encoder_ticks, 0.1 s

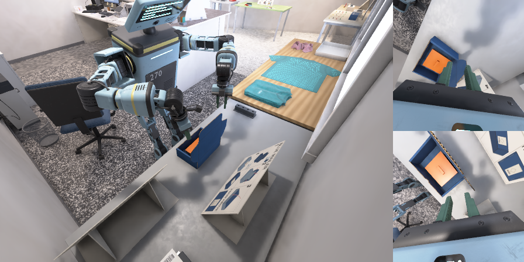R joints 114 49 -101 90 102 -77 -24, 531 -272 272, 9 19 -98, 89 -46 0, 30. L joints 108 20 -96 86 92 -78 3, 519 46 246, 11 -12 -99, 89 45 5, 30. Torso joints 498. Base. Camera 929 -694 860, -45 56 -70, 78 62 -1
3342,2607,900,3071,3212,1173,1779,30,3273,2276,957,3028,3098,1166,2081,30,498,0,0,2048

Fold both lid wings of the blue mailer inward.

3260,2560,976,2923,3215,1124,1506,30,3244,2218,995,2861,3155,1155,1785,30,497,0,0,2048
